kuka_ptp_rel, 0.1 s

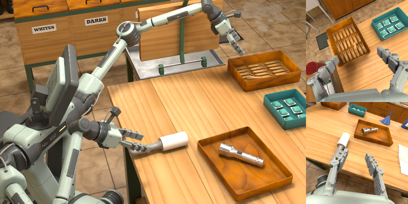R joints 89 28 -54 132 -109 80 48, 433 88 143, 49 67 -56, 81 -59 0, 57. L joints -7 116 14 55 -73 72 3, 519 765 191, 51 30 -80, 50 -87 0, 115. Torso joints 221. Camera 1123 -978 1205, -42 70 -58, 87 49 -4

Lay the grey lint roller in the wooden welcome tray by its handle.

R: PTP_REL {A1 0.20, A2 -3.51, A3 -2.62, A4 -0.48, A5 -3.48, A6 1.12, A7 3.28}
L: PTP_REL {A1 0.29, A2 -0.04, A3 -0.11, A4 0.20, A5 -0.14, A6 0.07, A7 0.11}
L: GRIP(115.6)
